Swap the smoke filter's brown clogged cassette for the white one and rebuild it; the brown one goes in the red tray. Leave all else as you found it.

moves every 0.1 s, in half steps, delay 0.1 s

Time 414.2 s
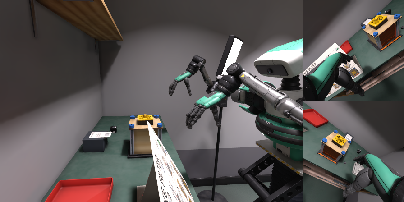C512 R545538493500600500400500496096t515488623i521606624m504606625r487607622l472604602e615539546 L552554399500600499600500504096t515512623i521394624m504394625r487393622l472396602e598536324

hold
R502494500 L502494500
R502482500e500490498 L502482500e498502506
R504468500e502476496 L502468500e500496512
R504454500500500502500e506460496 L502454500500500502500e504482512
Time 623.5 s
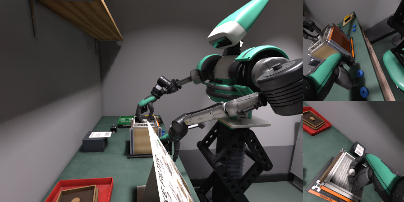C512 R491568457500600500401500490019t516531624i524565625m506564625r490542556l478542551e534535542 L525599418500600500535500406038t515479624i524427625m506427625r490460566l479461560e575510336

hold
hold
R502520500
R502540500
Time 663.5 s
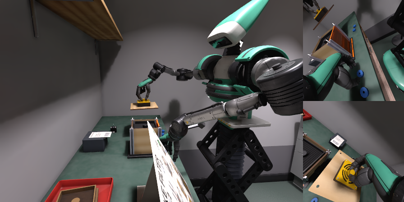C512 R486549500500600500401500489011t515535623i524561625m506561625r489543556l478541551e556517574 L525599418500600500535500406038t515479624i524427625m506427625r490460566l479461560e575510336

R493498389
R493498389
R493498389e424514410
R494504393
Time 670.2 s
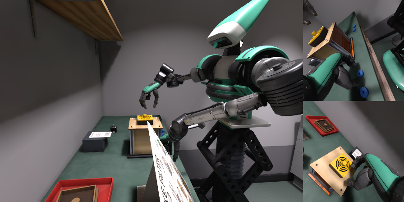C512 R499551470498600502408499460037t515521624i524573625m506573625r490541566l478539560e542524560 L525599418500600500535500406038t515479624i524427625m506427625r490460566l479461560e575510336

R531500555500462496500
R531502555500464498500 L500500500500502500500
R529504555498464498500
R529510555498462498500
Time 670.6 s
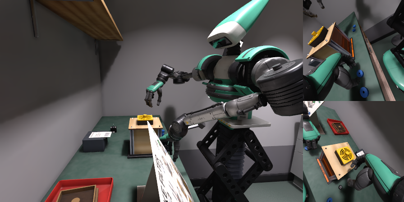C512 R505552482499600502422500437037t515521624i524573625m506573625r490541566l478539560e557519574 L525599418500600500534500406038t515479624i524427625m506427625r490460566l479461560e575510336

R531518555498462496500
R531534555498462496500
R531550555498464498500 L498498500
R527572551498466498500
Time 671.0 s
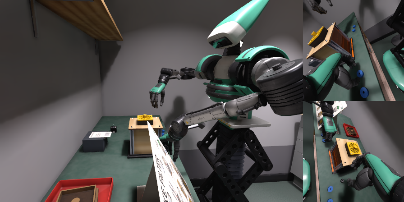C512 R511558493499600501442500419037t515521624i524573625m506573625r490541566l478539560e573511583 L525599418500600500534500406038t515479624i524427625m506427625r490460566l479461560e575510336

R526588545498470498500
R519600534500476498500 L500500500
R514604525500484500500
R511606513500490500500
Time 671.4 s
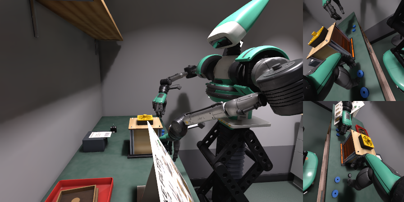C512 R515579501500600500457500410037t515521624i524573625m506573625r490541566l478539560e578510584 L525599418500600500534500406038t515479624i524427625m506427625r490460566l479461560e575510336

R507602509500494500500 L500500500
R504582504500496500500
R502558502
R502530500
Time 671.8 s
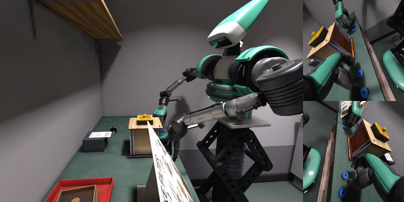C512 R516596502500600500459500409037t515521624i524573625m506573625r490541566l478539560e576516583 L524599418500600500534500406038t515479624i524427625m506427625r490460566l479461560e575510336

hold
hold
L500500500
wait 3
R498512498 L502512502
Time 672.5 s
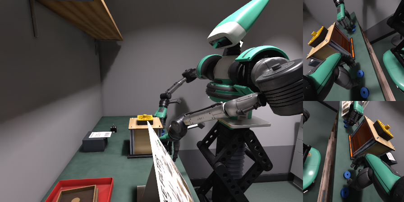C512 R516598502500600500459500409037t515521624i524573625m506573625r490541566l478539560e575517583 L524599418500600500534500406038t515479624i524427625m506427625r490460566l479461560e574510336

R498524498 L502524502
R498536498 L502536502502500500500
R500538498 L500538502
R500532500 L502532500
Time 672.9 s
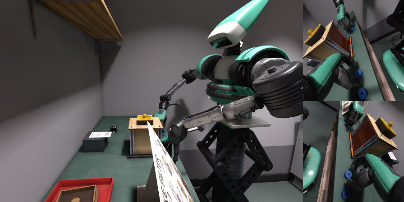C512 R516603502500600500459500409037t515521624i524573625m506573625r490541566l478539560e574520581 L525604418500600501534500406038t515479624i524427625m506427625r490460566l479461560e572513337

R500520500e492504497 L502520500500500502500
R500510500 L500510500
hold
hold
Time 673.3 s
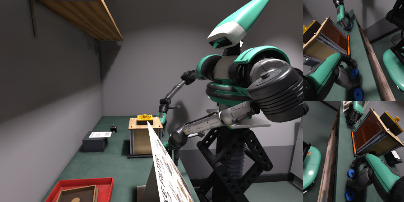C512 R516607502500600500459500409037t515521624i524573625m506573625r490541566l478539560e573521581 L525608418500600501534501406038t515479624i524427625m506427625r490460566l479461560e572514338

hold
Rt500505500i500495500m500495500 Lt500495500i500505500m500505500
Rt500510500i500490500m500489500 Lt500489500i500510500m500511500
Rt500511500i500489500m500489500 Lt500489500i500511500m500511500
Rt500503500i500499500m500499500 Lt500497500i500501500m500501500
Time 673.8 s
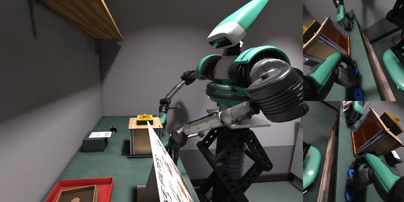C512 R516607502500600500459500409022t515528624i524565625m506564625r490541566l478539560e573521581 L525608418499600501534501406022t515472624i524435625m506435626r490460566l479461560e572514338

Rt501508498i499498499m500499499r500500497l501500498 Lt501492498i499502499m500502498r500499498l500500498
Rt501514496i499495498m500496497 Lt501486496i499504498m500504497r500500497
R500490500i499493498m500494497r500500497l501501497 L500494500t501487496i499506498m500506497r500500497l501500497
R500474500t501513497i499491498m500493498r500500497 L500484500t501487496i499508498m500507498r500500497
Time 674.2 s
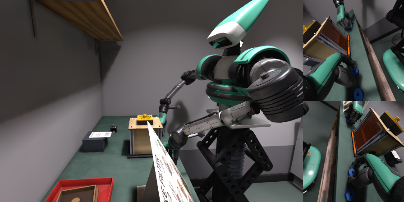C512 R516606502500600500459500409020t515530624i524566625m506564624r490541564l479540557e573521581 L525608418500600501534501406020t515470624i524434625m506435624r490460563l479461557e572514338

R500448500498498500500t501513496l501500498 L500466500500502500500r500500497l501499498
R500422500498492500500r500500497l500500498 L500446498500504500500r500500497l500500498e513478493
R498400500500488500500l500500498 L502430500500508500500r500500497l500500498e517470490
R498388500500488500500r500501497l500500498 L500418500500512500500
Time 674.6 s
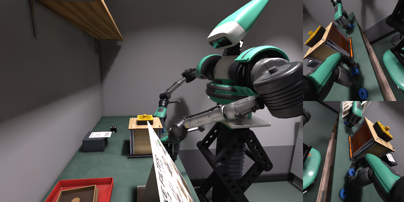C512 R515591502499600500463500407019t515530624i524565625m506564625r490540560l479540554e576514583 L525598418499600501531501405020t515470624i523435625m506435625r490460560l479460555e575510336

R498386498500486498500 L500414500500514498500r500499497l500499498
R492386495500486498500t502513496r500501497l500501498 L500410500500514498500
R481390488500486498500 L500410500498514498500
R464396478500484500500 L500410500498514500500r500499499l500499498
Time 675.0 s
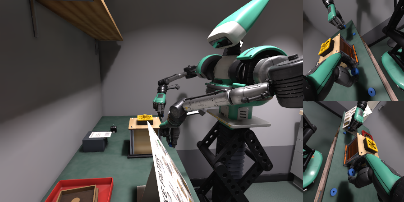C512 R514568501500600500473500404019t515530624i524565625m506564625r490542557l478541552e577509584 L525579418499600500521500402020t515470624i524435625m506435625r490459557l479459553e579506334

R445412467500482500500r500501499l500501499 L498410504500514500500e502474500
R426432455500482498500 L493412509500516498500
R413454443500484498500e391544441 L484422525500518498500t500487496r499499499
R405476439500486500500e392534429 L472436544500518498500
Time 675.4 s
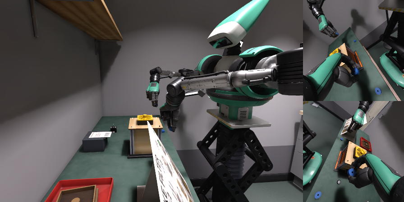C512 R500553492500600500485500401019t515530624i524565625m506564625r490542556l478542551e558518575 L524561420499600500510500400020t515470624i524435625m506435625r490458557l478459551e578500334

R404490437500486500500e401524422 L462456561500518498500
R404500437500486500500 L457478570500516500500
R405504439500486502500 L457494574500514500500
R409512441500488502500 L459506570500514500500
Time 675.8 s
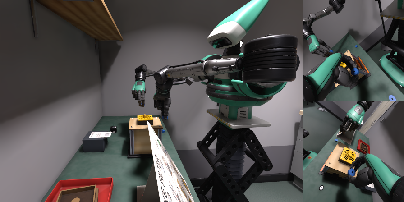C512 R480551479501600500496500400019t515530624i524565625m506564625r490542556l478542551e538522557 L515555434500600500498500400020t515470624i523435625m506435625r490458556l478459551e561497344

R432524453500490502500 L469516553500512500500e445498547
R466542477500492502500 L483526529
R490540495 L495526510502502502500
R502522502
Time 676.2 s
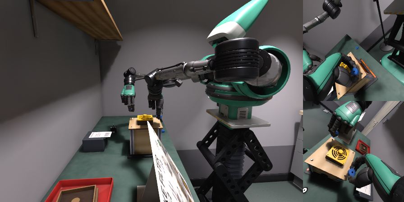C512 R471558472501600500502500400019t515530624i524565625m506564625r490542556l478542551e532524547 L510560441501600500492500400020t515470624i523435625m506435625r490458556l478459551e553498351

hold
R500500500500500502500
hold
hold
